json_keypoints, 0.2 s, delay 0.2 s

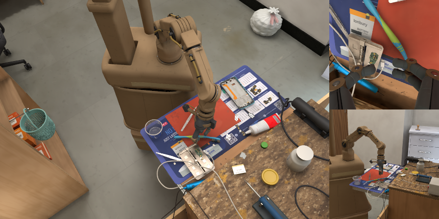R 233 -372 60, -9 -23 -97, 46 85 -24, 24, tips 0 -20 108, 10 19 109, -10 18 109. Camera 270 -796 981, -18 49 -85, 98 17 -10
{"arm": {"points": [243.5, -344.1, 176.2, 223.0, -390.5, 65.3, 243.1, -353.1, 54.5], "thumb": [0.0, -19.8, 108.2], "index": [9.7, 18.6, 109.3], "middle": [-9.7, 18.3, 109.4]}}

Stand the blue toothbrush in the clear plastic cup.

{"arm": {"points": [233.8, -297.4, 166.0, 231.0, -358.9, 60.7, 233.4, -317.8, 45.8], "thumb": [0.0, -20.0, 107.8], "index": [9.7, 18.8, 109.4], "middle": [-9.7, 18.3, 109.7]}}
